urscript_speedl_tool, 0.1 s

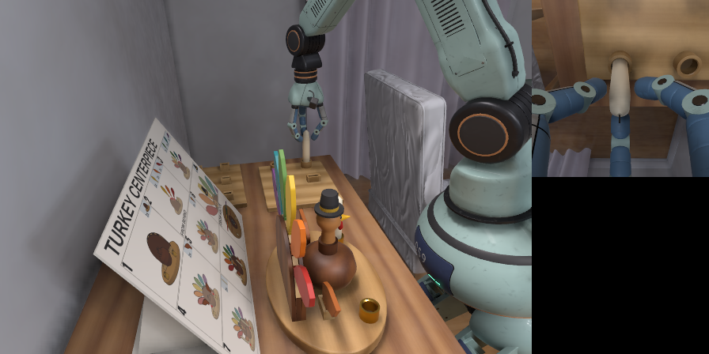R 91 367 931, 0 100 0, -92 0 39, 28, tips 0 -22 147, 20 11 147, -19 11 147. Base. Camera 481, -3 47 88, 100 6 0

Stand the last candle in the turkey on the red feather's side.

speedl(in_tool([-0.002, 0.001, 0.047, 0.00, 0.00, 0.00]), a=5)
rq_move(229)
set_thumb([0.000, -0.062, -0.001])
set_index([0.043, 0.033, -0.010])
set_middle([-0.042, 0.033, -0.011])
set_base([0.000, 0.000, 0.00])
